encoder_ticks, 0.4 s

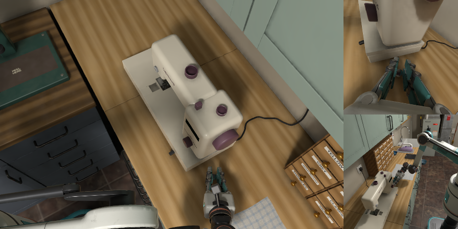R joints 25 74 163 56 84 94, 700 -84 38, 44 71 -56, 85 -53 -1, 19. Torso joints 326. Camera 444 -221 1016, 22 37 -90, 87 -49 1
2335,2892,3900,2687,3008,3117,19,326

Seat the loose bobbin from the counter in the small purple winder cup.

2336,2853,3890,2681,3005,3120,0,326
